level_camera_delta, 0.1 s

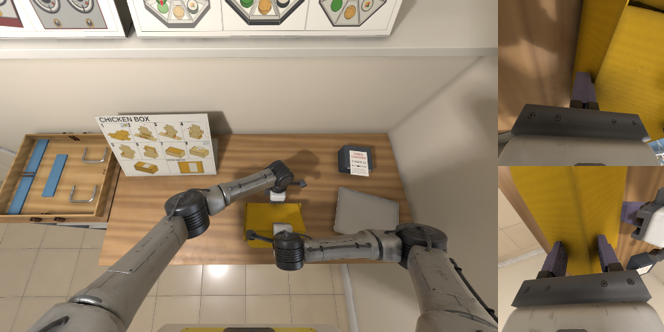R 103 725 30, 0 96 28, 2 -28 96, 51. L 106 811 163, -1 94 -34, -2 -34 -94, 0. Base. Head 0 69. Camera 885, 0 93 36, 100 0 0

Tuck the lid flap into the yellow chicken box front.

R500510507510500499499 L500500500500500500501 B500500500
